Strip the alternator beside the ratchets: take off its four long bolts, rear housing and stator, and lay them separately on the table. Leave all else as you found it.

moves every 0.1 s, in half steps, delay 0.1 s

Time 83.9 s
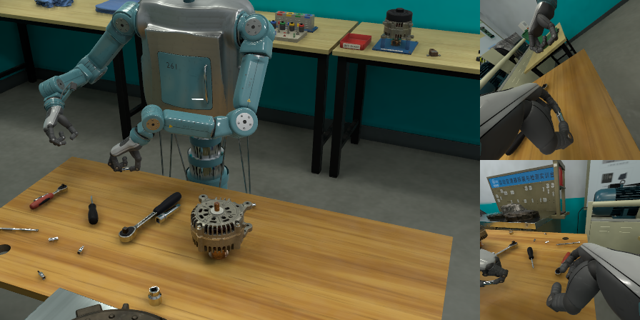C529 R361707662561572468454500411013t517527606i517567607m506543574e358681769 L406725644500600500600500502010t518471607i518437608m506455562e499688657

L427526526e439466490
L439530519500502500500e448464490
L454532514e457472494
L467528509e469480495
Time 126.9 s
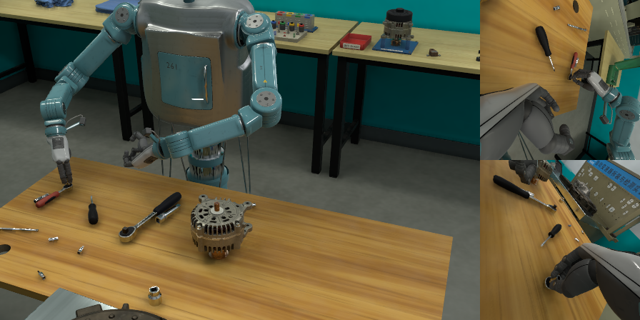C529 R363725637500600500522500403002t515538624i524555625m507554626e349677732 L416694637440487579545413520019t517477607i517430608m506456574e522664633

R514500517 L572420495501492522500
R514502517 L571420497500492524500
R516502518 L570420496500492524500e580478523
R515502515 L570418496500492524500e576476526
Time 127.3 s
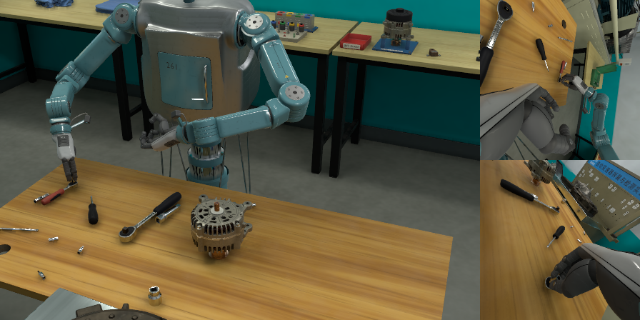C529 R366725641500600500522500403002t515538624i524555625m507554626e349678735 L432677636438478575556421523019t517477607i517430608m506456574e542661636

R512502512 L570416496498492523500
R508502510t499511496 L570420496498492523500
L568420495500492524500
R501500503 L561428497501494522500e551494538
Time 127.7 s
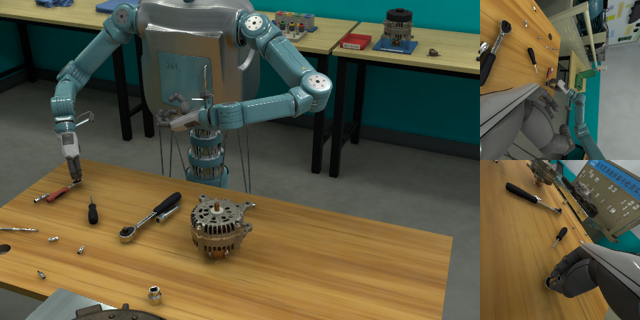C529 R368725644500600500522500403002t515538624i524555625m507554626e349678738 L446659635437469572567431529019t517477607i517430608m506456574e558656643

L552438497501494518500e536506536
L538456498501496513500e524512530
L525472498500498509500e514512522
L511486500
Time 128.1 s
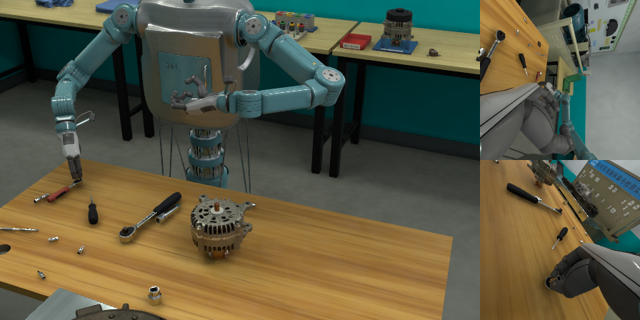C529 R368725644500600500523500403002t515538624i524555625m507554626e349678738 L458646634438461569573440532019t517477607i517430608m506456574e566655650

hold
hold
L501500498
Rt500509497i499495498m500496498
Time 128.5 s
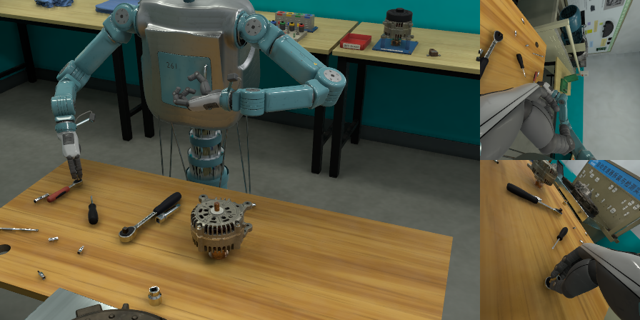C529 R368725644500600500523500403002t515538624i524555625m507554626e349678738 L459644634439460569575442532019t517477607i517430608m506456574e567656651

Rt500503499i500498499m500499499
Rt500499500i500501500m500501500
Rt500499500i500501500
Rt500498500i499502500m500502500
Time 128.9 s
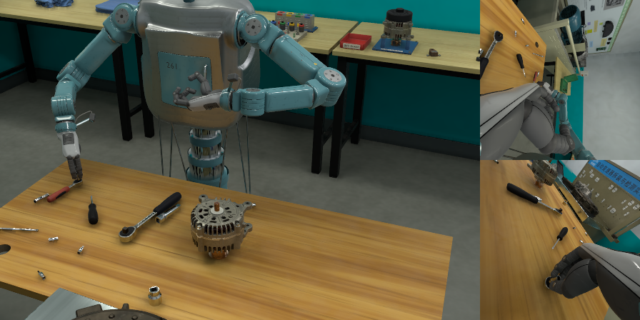C529 R368725644500600500523500403004t515536624i524556625m507555626e349678738 L459644634439460569575442532019t517477607i517430608m506456574e567656651

Rt500498500i499502500m500503500
Rt500494500i500506500m500508500
Rt500491500i500510500m500513500
Rt500494500i500507500m500509500
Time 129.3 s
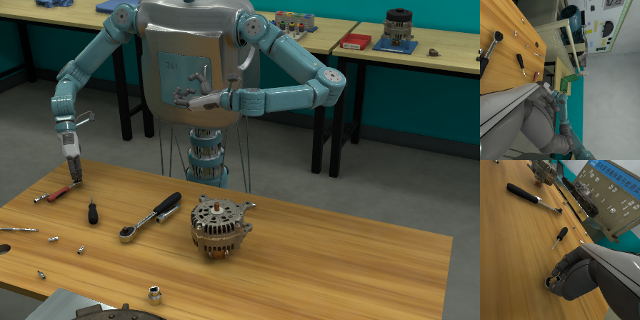C529 R368725644500600500523500403014t515532624i524561625m506560626e349678738 L459644634439460569575442532019t517477607i517430608m506456574e567656651

Rm500504500
hold
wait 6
R500494500
R500486500
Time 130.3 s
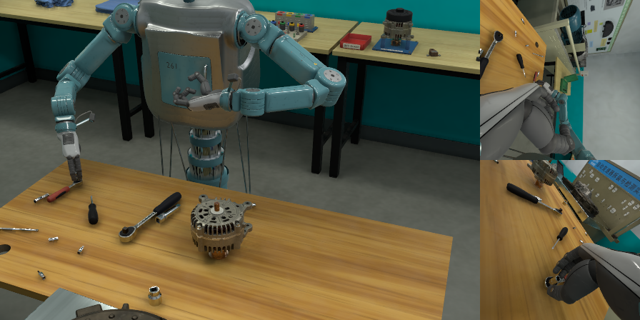C529 R368725644500600500523500403024t515528624i524566625m507567626e349678738 L459644634439460569575442532019t517477607i517430608m506456574e567656651

R501476498496502498500
R502472496493504497500
R505476494485508495500
R507484490475510491500
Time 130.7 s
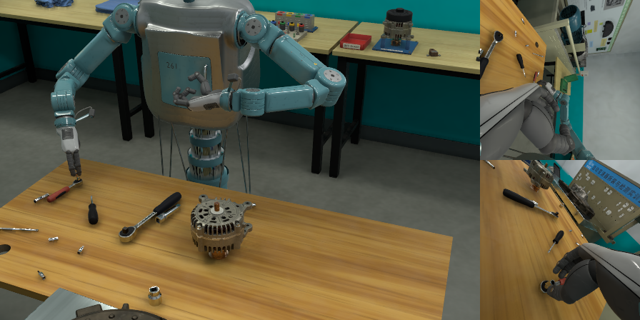C529 R369720643502600496521496402024t515528624i524566625m507567626e348677739 L459644634439460569575442532019t517477607i517430608m506456574e567656651

R508492488469512491500
R508496486467514490500
R509496484466514489500
R509498484466514489500
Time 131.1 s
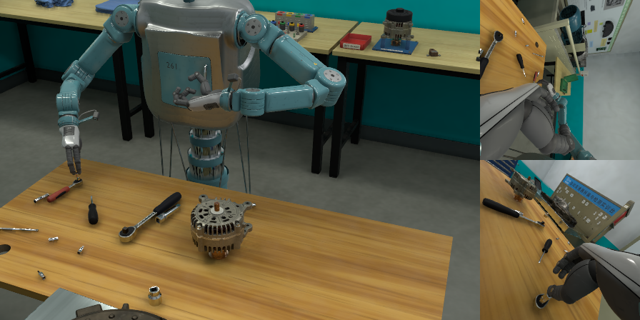C529 R371718640508596474510473404024t515528624i524566625m507567626e351680745 L459644634439460569575442532019t517477607i517430608m506456574e567656651

R508498486467514490500
R508498488470512489500
R504500491477508492500
R503500493486506496500
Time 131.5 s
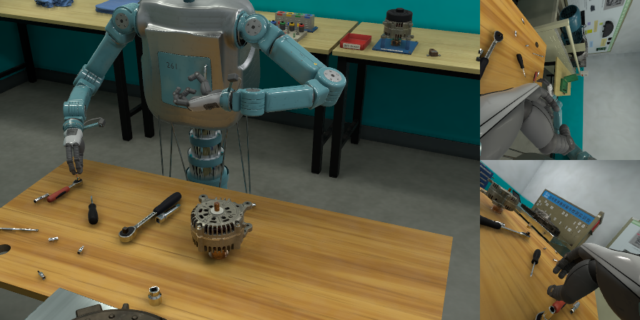C529 R373717636512587452499452412024t515528624i524566625m507567626e359686752 L459644634439460569575442532019t517477607i517430608m506456574e567656651

R502500496494504499500
hold
hold
Ri500501500
Rt515506500i501510501m500505501
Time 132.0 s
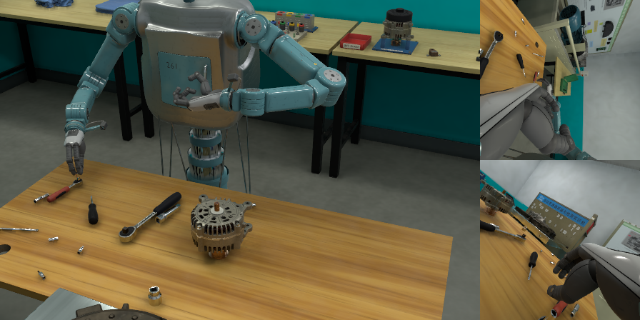C529 R373717635512585448496448415024t515528624i524566625m507567626e362689753 L459644634439460569575442532019t517477607i517430608m506456574e567656651

Rt539523492i503533499m500528504
Rt549542477i503557487m499560496
Rt535555462i501558476m498572480
Rt503557456i500540475m498550478
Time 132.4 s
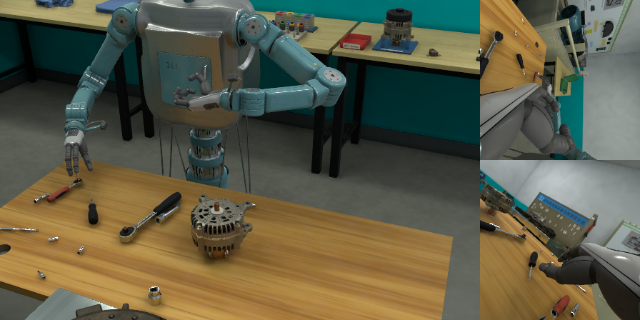C529 R373717635512585448496448415040t562556612i527612620m506611628e362689753 L459644634439460569575442532019t517477607i517430608m506456574e567656651

Rt490537470i500521483
Rt486518487i500509491m499510491
Rt492505499i500504496m500507493
R500502500t496502500i500502498m500505494
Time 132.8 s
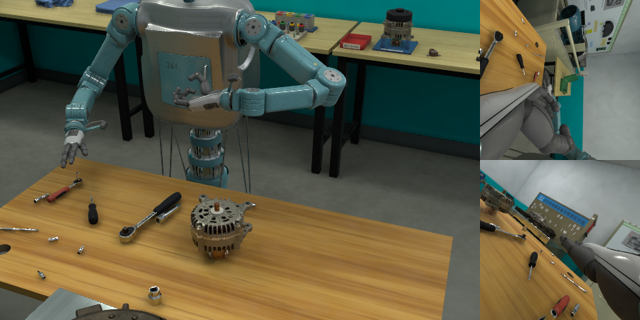C529 R373717635512585448496448415028t559603575i527642598m504650606e362689753 L459644634439460569575442532019t517477607i517430608m506456574e567656651

R500512500
R501526498
R501546498t501500500m500501500
R501558498
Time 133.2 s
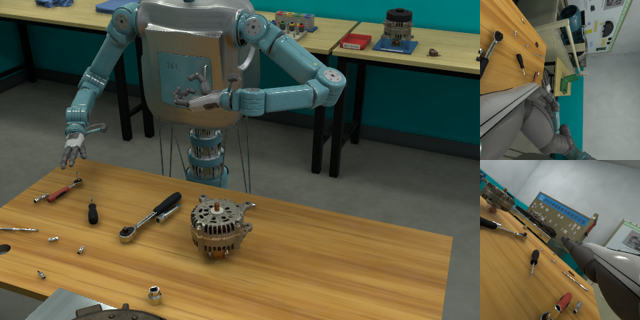C529 R373721635512585448496448415030t556604575i527644597m505653602e362689752 L459644634439460569575442532019t517477607i517430608m506456574e567656651

R500566500t499500500
R500566500t497501500
R500556500
R499544502t499501500
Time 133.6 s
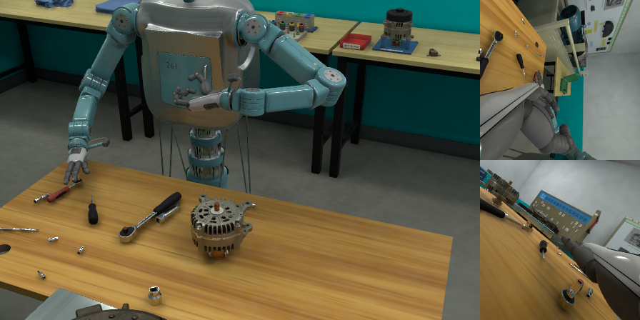C529 R373735635512585448496448415030t555604575i527644597m505654602e363690750 L459644634439460569575442532019t517477607i517430608m506456574e567656651

R500528500t501500500
R500516500
R500508500t499500500
Rt500500499
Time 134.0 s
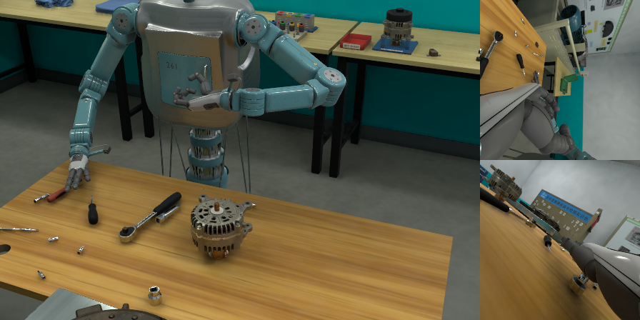C529 R373740635512585448496448415030t555604575i527644597m505654602e364690749 L459644634439460569575442532019t517477607i517430608m506456574e567656651

Rt501500500
Rt501500500
hold
R502506501
R503512499t501500500
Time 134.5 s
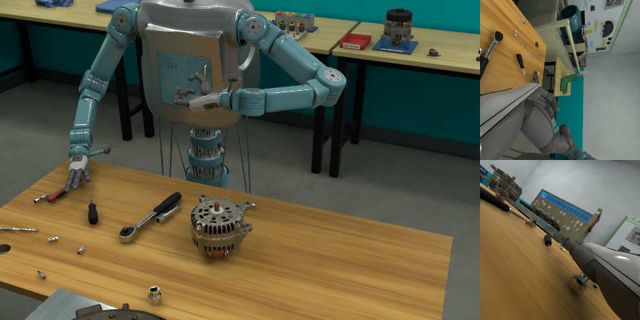C529 R373740635512585448496448415030t556604574i527644597m505654602e364690749 L459644634439460569575442532019t517477607i517430608m506456574e567656651

R503514499
R503514499
R502516501t499500500
R502518501
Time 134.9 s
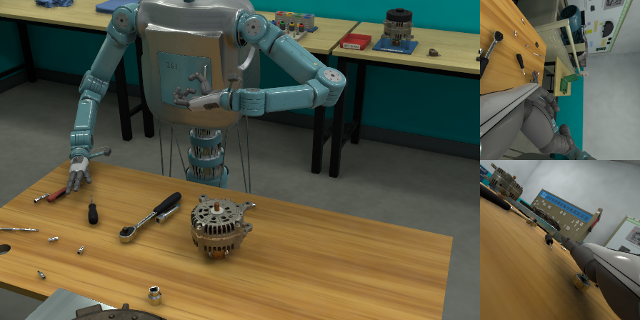C529 R373742635511585448496448415030t557603574i527644597m505654602e364690748 L459644634439460569575442532019t517477607i517430608m506456574e567656651

R503520503
R503522503499500497500
R503524503t499501500
hold
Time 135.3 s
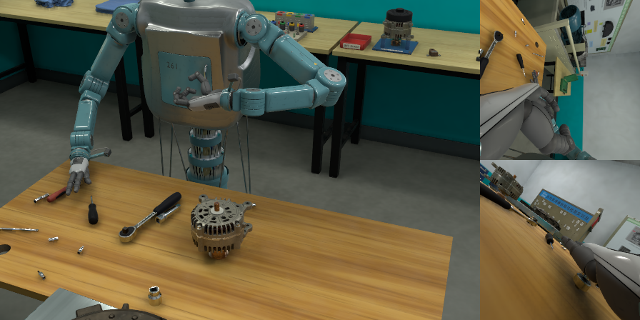C529 R373742634511584448497448415030t556604574i527644597m505654602e364690747 L460644634439460569575442532019t517477607i517430608m506456574e567656651

R505526504t501500500
Rt500500501
Rt501500500
Rt499500500
R506526505
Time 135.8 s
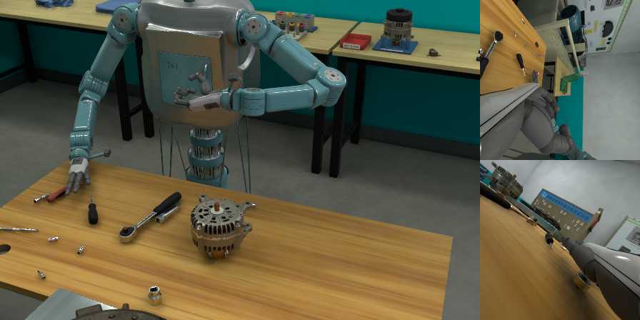C529 R373742634511585448497448415030t557604574i527644597m505654602e364690747 L460644634439460569575442532019t517477607i517430608m506456574e567656651

Rt499500500
hold
Rt498501500
Rt501500500
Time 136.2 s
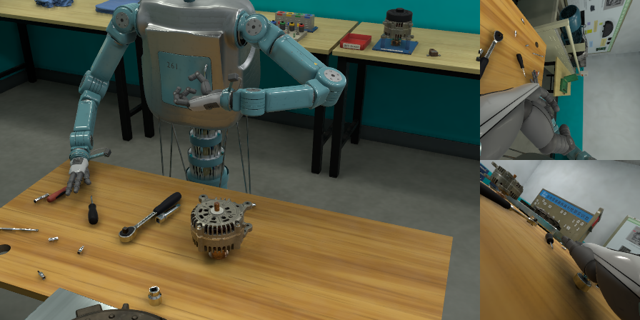C529 R373743634511585448497448414030t556604574i527644597m505654602e364690747 L460644634439460569575442532019t517477607i517430608m506456574e567656651

hold
Rt501500500
R505522504
R505520504t501500500
R505516504
R504512506
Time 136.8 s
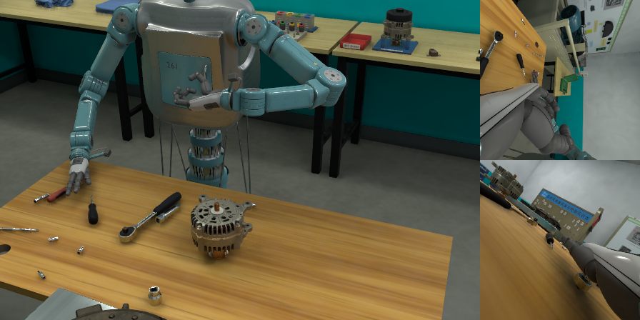C529 R373742634511585448497448414030t557604574i527644597m505654602e364690747 L460644634439460569575442532019t517477607i517430608m506456574e567656651

R503508503t499500500
R503502503
R503494503
R501484503
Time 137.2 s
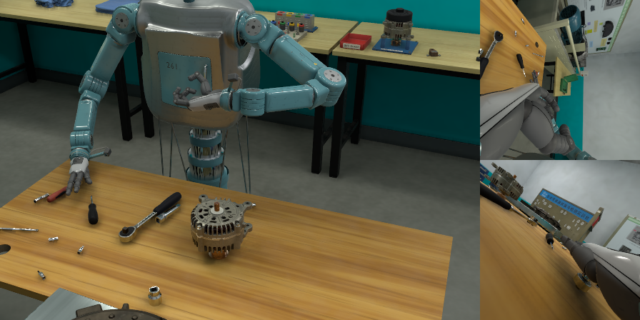C529 R373742635512585449497449414031t558603574i527644597m505654602e364690747 L459644634439460569575442532019t517477607i517430608m506456574e567656651

R500470500t497501500
R500464500t499501500
R500474500
hold
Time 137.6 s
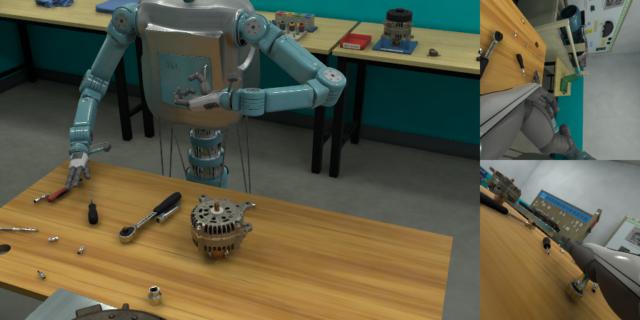C529 R374737635512584448496448415030t555604574i527644597m505654602e364690750 L459644634439460569575442532019t517477607i517430608m506456574e567656651

hold
hold
R500488500
R498476499502498501500
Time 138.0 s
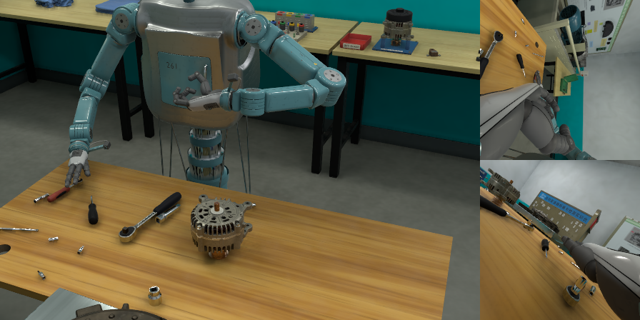C529 R374736635512584448496448415030t556604574i527644597m505654602e364690750 L459644634439460569575442532019t517477607i517430608m506456574e567656651

R496464498503494503500
R493458497506488505500
R490462493510480507500
R486470492513474510500
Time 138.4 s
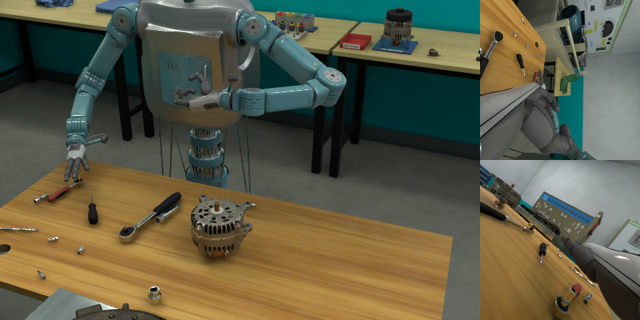C529 R373729635513586450501450414030t556604574i527644597m505654602e359687750 L459644634439460569575442532019t517477607i517430608m506456574e567656651

R484478493516470514500
R480482495518468513500
R476486496518468513500e445416447
R476486494517468512500
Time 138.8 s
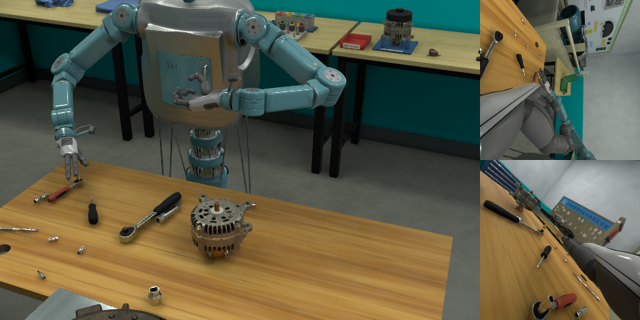C529 R370724633514592463524460411030t556604574i527644597m505654602e342669740 L459644634439460569575442532019t517477607i517430608m506456574e567656651

R484484493517468512500
R486482492517468512500
R486484492518466513500
R484484493518466513500
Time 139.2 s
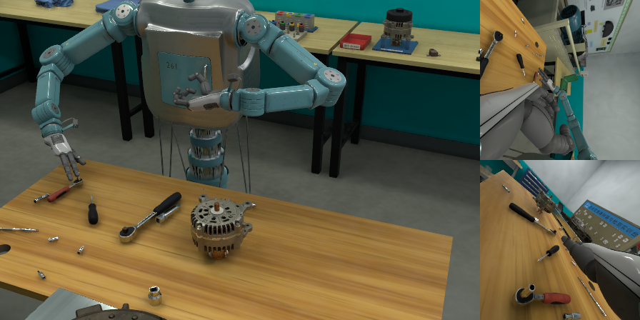C529 R365721633511597477547474415030t556604574i527644597m505654602e338661731 L459644634439460569575442532019t517477607i517430608m506456574e567656651

R484484493516468514500
R484486493516468514500
R484488493517470512500
R488490492515476511500
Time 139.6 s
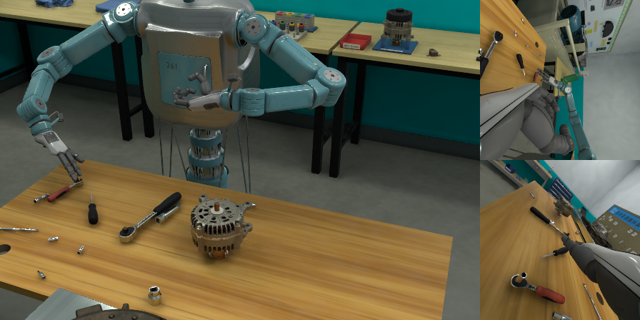C529 R361718632506599491568490427030t556604574i527644597m505654602e340659721 L459644634439460569575442532019t517477607i517430608m506456574e567656651

R491492496509482509500
R495494498506488505500
R496498498
R498500499
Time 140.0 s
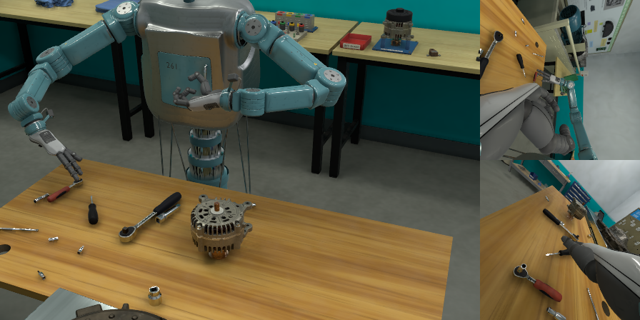C529 R359716631500600499578499438030t556604574i527644597m505654602e342656713 L459644634439460569575442532019t517477607i517430608m506456574e567656651

hold
hold
Rt503498501i500498502m500499500
Rt517484509i498490510m500493506
Rt522457527i497482517m500479515
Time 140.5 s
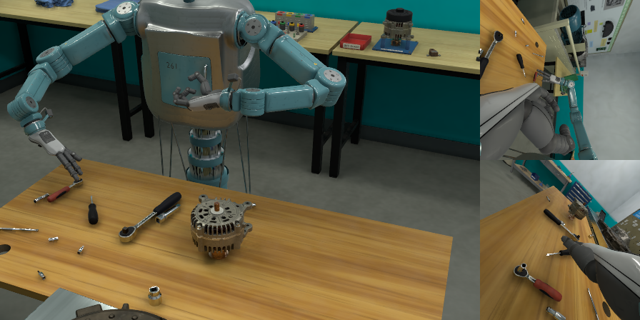C529 R359716631500600500578500438030t557604574i527643597m505653602e342656713 L459644634439460569575442532019t517477607i517430608m506456574e567656651

Rt504429542i496474520m500464520
Rt463412542i496474517m500464516
Rt440423524i497480511m500475508
Rt455453506i499489505
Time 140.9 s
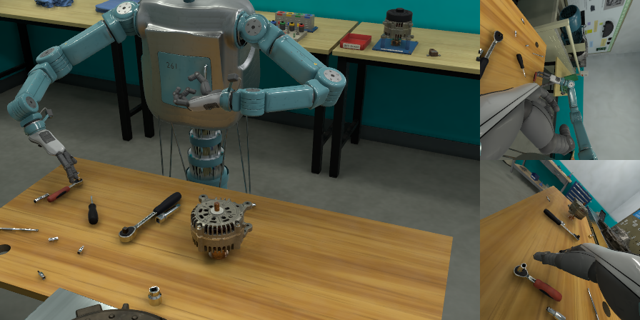C529 R359716631500600500578500438067t566536617i522617619m505618623e342656713 L459644634439460569575442532019t517477607i517430608m506456574e567656651

Rt479477497
Rt489492498
Rt493497499 Lt504498501i500497502m500500501
Lt525485503i499482508m499501515
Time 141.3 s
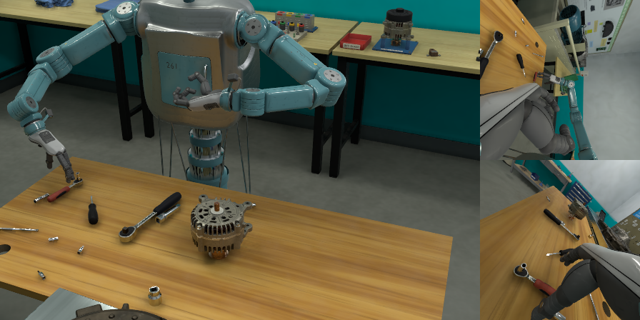C529 R359716631500600500578500438096t520488623i521605624m505607626e342656713 L459644634439460569575442532019t517477607i517430608m506456574e567656651

Lt544466495i502455506m497471545
Lt544449482i504438491m497419544
Lt523441469i507452485m499399513
Lt496449470i508477488m501424486
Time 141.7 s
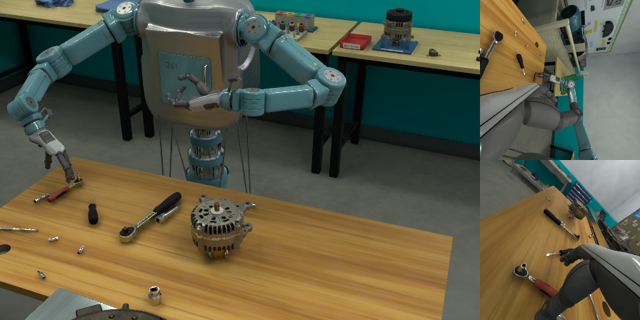C529 R359716631500600500578500438096t515488623i521605624m505607626e342656713 L459644634439460569575442532026t560447605i518385615m504428621e567656651

Lt490470479i507491492m501467482
Lt494490491i504499498
Lt498499499i500515508m500508505
Lt502503503i498540512m500532513
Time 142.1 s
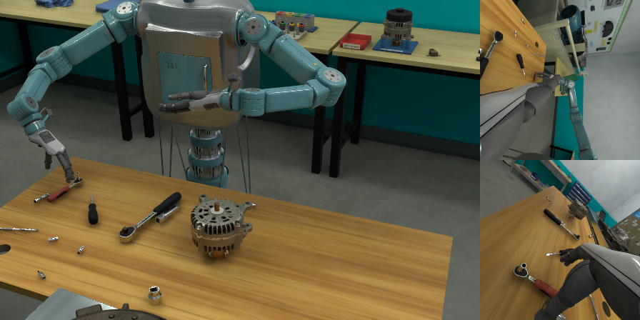C529 R359716631500600500578500438096t515488623i521605624m505607626e342656713 L459644634439460569575442532027t561398573i526360600m504352608e567656651

Lt502505506i497551504m501552507
Lt503505505i498540495m501550497
Li499519494m500529493
Li500507496m500511495
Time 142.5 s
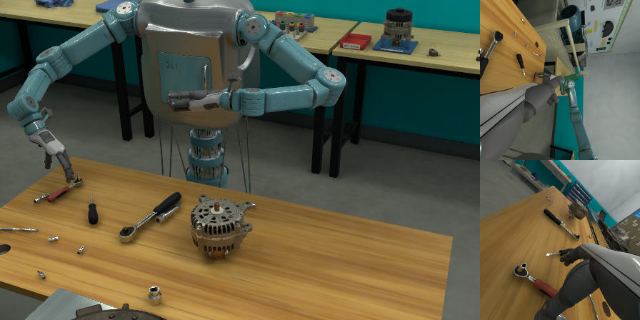C529 R359716631500600500578500438096t515488623i521605624m505607626e342656713 L459644634439460569575442532000t563403578i523413609m505404617e567656651

Lm500504497
hold
R502502501500498500500t500505501i500494501m499494500 Lm500501499
R504502500500494500500t500510501i500489501m499488500
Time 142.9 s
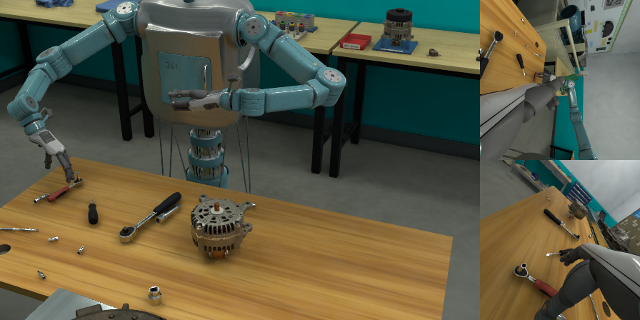C529 R359716631500600500578500438096t515488623i521605625m505607626e342656713 L459644634439460569575442532000t565404579i523419605m505416611e567656651

R506504496500490500500t500513501i500489500m500489500
R507506494500488500500t500513500i500493499m500489500
R508510497500488500500t500512500i500492499m500489500
R507514499500490500500t500512500i500489500m500488500
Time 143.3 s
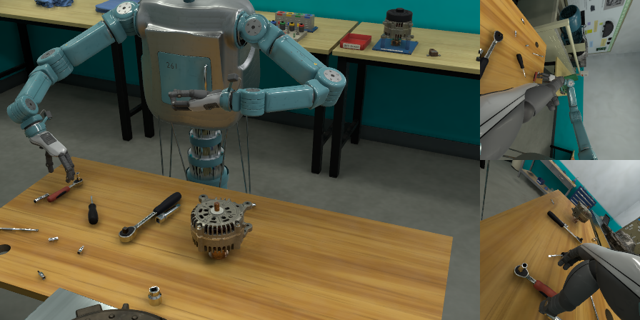C529 R360717630500600500583500444073t516504624i521591626m504592626e343657711 L459644634439460569575442532000t565404579i523419605m505416611e567656651

R504518500t500513500i500488500m500488500
R501520498t500510500i500488500m500488500
R500518500t500502500i500498500m500499500
R500518500i500499500m500498500
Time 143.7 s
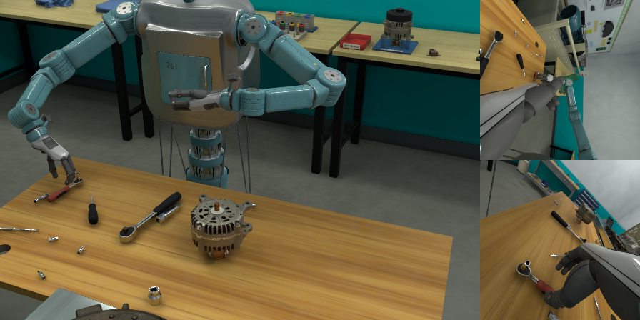C529 R361721630500600500585500447045t515517624i521577626m504577626e345658709 L459644634439460569575442532000t565404579i523419605m505416611e567656651

R500520500t500498500i500499500
R500520500t500504499i500495499m500496499
R500522500t500502500i500498500m500497500
R500526500t500502500i500499500m500499500
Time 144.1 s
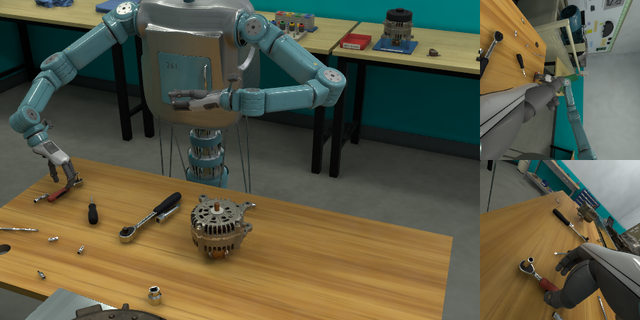C529 R361725630500600500585500447043t515517624i521575625m504576625e347660708 L459644634439460569575442532000t565404579i523419605m505416611e567656651

R500528500t500506500i500496500m500497500
R500526500t500501500i500499500m500499500
R500522500t500506499i500496499m500497499
R500516500t500499500i500502500m500501500
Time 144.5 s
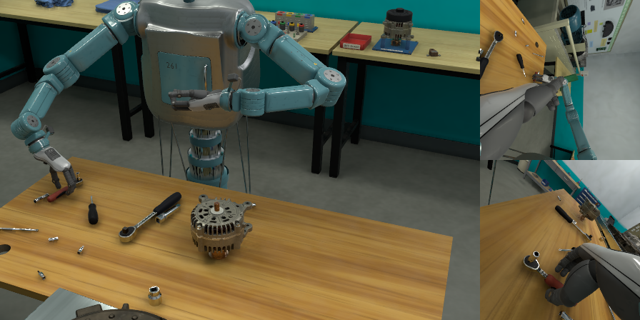C529 R361730630500600500585500447038t516520624i521573625m504574625e349662707 L459644634439460569575442532000t565404579i523419605m505416611e567656651

R500510500m500501500
hold
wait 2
Rt500505500i500496500m500495500
hold
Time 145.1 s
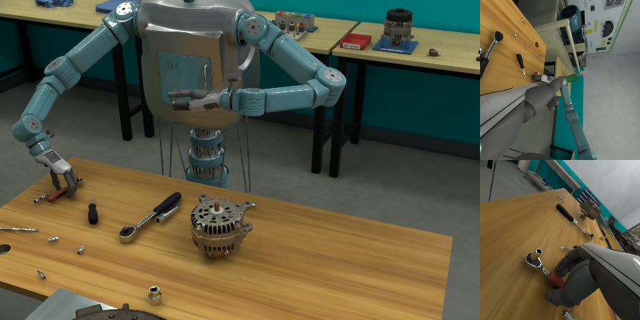C529 R361732630500600500585500447039t515520624i521574625m504574625e350663707 L459644634439460569575442532000t565404579i523419605m505416611e567656651

Ri500496500m500495500
Rt500504500i500496500m500495500
Ri500496500m500495500
Rt499503500i500496500m500495500
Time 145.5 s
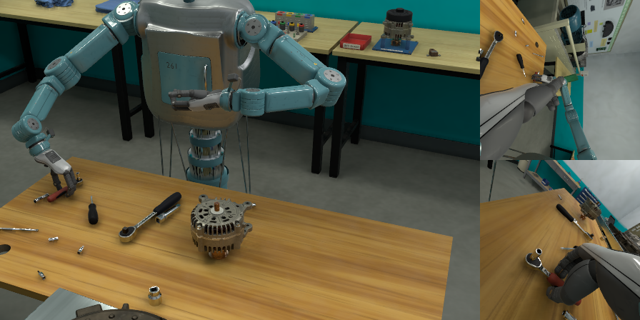C529 R361732630500600500585500447029t516525624i521569625m504568625e350663707 L459644634439460569575442532000t565404579i523419605m505416611e567656651

Rt499504500i500496500m500495500
Ri500496500m500495500
Rt500504500i500496500m500495500
Rt500499500i500495500m500500499
